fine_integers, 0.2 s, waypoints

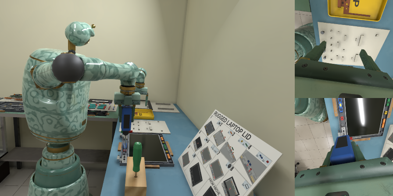R 431 -226 199, 1 0 -100, 97 25 1, 42. L 438 297 144, 0 1 -100, 100 0 0, 97. Base. Camera 550 -1070 488, -4 98 -21, 100 5 7
43087,-22568,19926,19251,24736,74,4185,43824,29742,14423,-22110,-22196,-38,9731,0,0,0

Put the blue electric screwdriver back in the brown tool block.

44138,-24941,23379,19307,24694,93,3193,43759,29705,14360,-22259,-22161,114,9731,-7,-26,-5
